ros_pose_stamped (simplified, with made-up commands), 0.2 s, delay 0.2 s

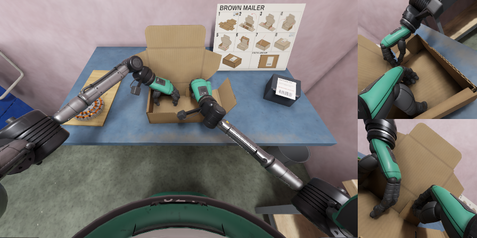R 564 -60 879, 64 12 -76, 75 14 65, 0, tips 14 41 123, 21 51 125, 4 49 124, -13 51 122, -28 53 109. L 524 58 837, 0 0 -100, -3 100 0, 60, tips 15 -9 124, 21 -87 125, 4 -81 125, -13 -86 122, -28 -88 109. Base. Head 0 52. Camera 103 0 1335, 56 0 -83, 0 -100 0
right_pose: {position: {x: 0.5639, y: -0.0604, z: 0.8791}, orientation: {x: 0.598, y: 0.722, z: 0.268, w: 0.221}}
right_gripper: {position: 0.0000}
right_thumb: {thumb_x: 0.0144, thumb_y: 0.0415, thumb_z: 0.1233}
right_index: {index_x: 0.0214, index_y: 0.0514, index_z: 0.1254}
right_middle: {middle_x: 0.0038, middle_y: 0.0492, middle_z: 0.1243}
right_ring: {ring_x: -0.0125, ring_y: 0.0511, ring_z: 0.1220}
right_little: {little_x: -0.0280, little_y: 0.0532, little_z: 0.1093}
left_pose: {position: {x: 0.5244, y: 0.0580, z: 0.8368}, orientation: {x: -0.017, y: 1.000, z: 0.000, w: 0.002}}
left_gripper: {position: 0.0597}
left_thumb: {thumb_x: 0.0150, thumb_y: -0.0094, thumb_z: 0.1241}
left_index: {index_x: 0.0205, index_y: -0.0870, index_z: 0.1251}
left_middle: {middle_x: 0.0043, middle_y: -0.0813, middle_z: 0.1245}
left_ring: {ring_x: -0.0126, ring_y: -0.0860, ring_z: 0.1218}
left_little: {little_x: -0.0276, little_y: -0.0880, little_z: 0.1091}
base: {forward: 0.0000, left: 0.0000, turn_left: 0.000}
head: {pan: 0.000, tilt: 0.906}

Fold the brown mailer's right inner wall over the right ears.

right_pose: {position: {x: 0.5598, y: -0.0666, z: 0.8796}, orientation: {x: 0.587, y: 0.751, z: 0.240, w: 0.185}}
right_thumb: {thumb_x: 0.0154, thumb_y: 0.0444, thumb_z: 0.1227}
right_index: {index_x: 0.0211, index_y: 0.0492, index_z: 0.1246}
right_middle: {middle_x: 0.0038, middle_y: 0.0495, middle_z: 0.1244}
right_little: {little_x: -0.0271, little_y: 0.0539, little_z: 0.1093}
left_pose: {position: {x: 0.5226, y: 0.0600, z: 0.8176}, orientation: {x: -0.016, y: 1.000, z: 0.004, w: -0.002}}
left_gripper: {position: 0.0458}
left_thumb: {thumb_x: 0.0150, thumb_y: -0.0122, thumb_z: 0.1242}
left_index: {index_x: 0.0205, index_y: -0.0830, index_z: 0.1251}
left_middle: {middle_x: 0.0043, middle_y: -0.0847, middle_z: 0.1255}
left_ring: {ring_x: -0.0125, ring_y: -0.0862, ring_z: 0.1218}
left_little: {little_x: -0.0278, little_y: -0.0876, little_z: 0.1092}
